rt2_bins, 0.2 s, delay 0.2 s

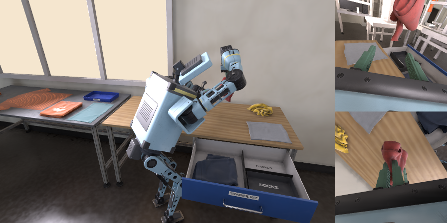R 501 -72 610, 20 -3 -98, -90 -39 -18, 7. L 491 37 439, 35 -93 -5, -94 -35 -2, 67. Base. Camera -472 -1144 1031, 36 82 -44, 91 -42 -3

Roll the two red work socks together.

0 128 136 128 129 127 126 238 128 128 128 127 130 128 97 128 128 128
